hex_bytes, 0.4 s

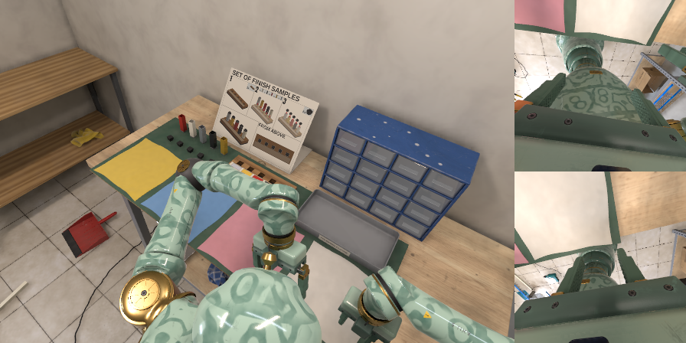R 262 742 222, -1 100 0, 79 0 -61, 55. L 82 672 298, 8 94 -34, 75 -28 -60, 110. Base. Camera 884, 3 72 69, 100 -5 0

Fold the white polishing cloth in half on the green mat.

8008008008008008007FE9757769999F096E7AE000800800800
